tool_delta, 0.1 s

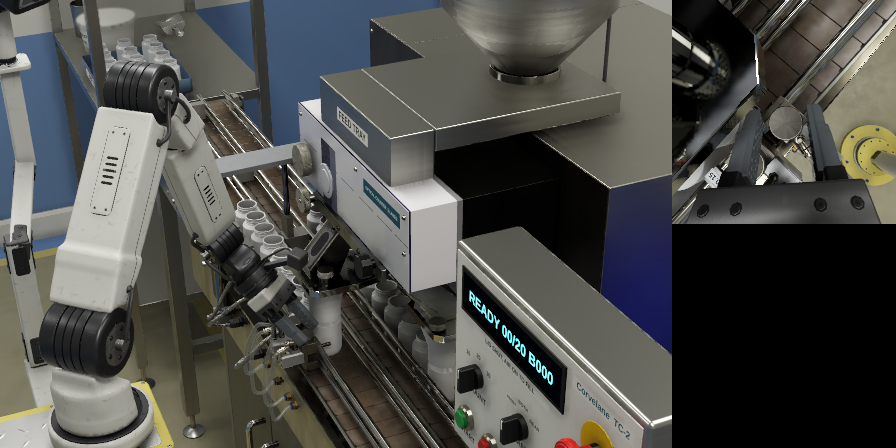R -83 968 1440, 65 72 -24, -35 0 -94, 34. Camera 1045, -2 48 88, 100 4 0

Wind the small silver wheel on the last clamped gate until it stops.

R498500502494500506466
